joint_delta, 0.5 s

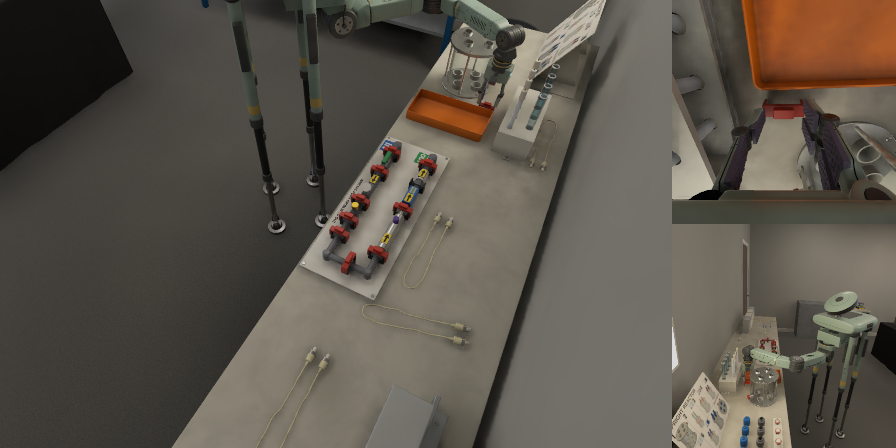R joints -7 96 90 78 84 91 60, 733 -321 56, 0 0 -100, -74 67 0, 48. Torso joints 618. Base. Camera -80 -1505 1080, 11 58 -81, 98 -19 -1

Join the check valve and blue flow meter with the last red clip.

R500494505501505493500452 B500500500
